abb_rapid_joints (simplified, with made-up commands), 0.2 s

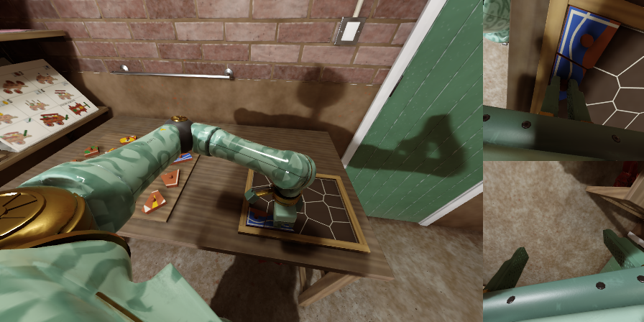R joints 103 79 -75 122 -128 130 -157, 402 -364 1000, 1 1 -100, 42 91 1, 110. L joints 88 34 -89 116 112 -108 57, 426 108 839, -1 0 -100, 86 51 -1, 12. Torso joints 246. Base. Head 37 42. Camera 173 50 1287, 59 45 -67, 60 -80 0
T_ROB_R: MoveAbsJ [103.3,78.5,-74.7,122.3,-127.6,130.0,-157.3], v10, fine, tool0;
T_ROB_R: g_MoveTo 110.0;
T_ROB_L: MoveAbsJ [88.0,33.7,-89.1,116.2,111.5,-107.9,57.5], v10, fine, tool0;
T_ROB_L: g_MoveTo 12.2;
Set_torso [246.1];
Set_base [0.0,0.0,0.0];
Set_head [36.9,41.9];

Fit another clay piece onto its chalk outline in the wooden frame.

T_ROB_L: MoveAbsJ [87.7,33.7,-89.1,116.3,111.1,-107.7,57.5], v20, fine, tool0;
T_ROB_L: g_MoveTo 0.3;
Set_base [0.0,0.1,0.0];
